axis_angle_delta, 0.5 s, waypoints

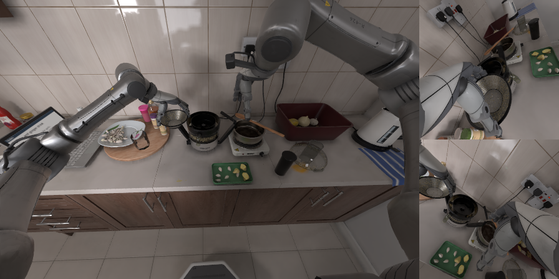R 547 -129 362, 0 0 -100, 100 0 0, 104, tips 9 -10 133, 25 112 135, 7 113 135, -11 113 131. L 670 129 231, 1 -2 -100, -54 84 -2, 104, tips 8 18 129, 26 -119 131, 6 -117 132, -11 -118 129. Base. Head -3 43. Camera 140 -4 599, 73 -4 -68, -5 -100 0

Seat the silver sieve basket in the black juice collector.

right position: 0.0 -0.1 0.0; rotation: 0.97 0.17 0.18 0.1
left position: 5.5 -10.8 2.0; rotation: -0.47 -0.88 0.02 0.5; thumb: -0.4 -1.3 0.3; index: -0.3 1.3 0.4; middle: 0.1 0.8 0.1; ring: 0.1 0.6 0.2
base: 0.0 0.0 0.0
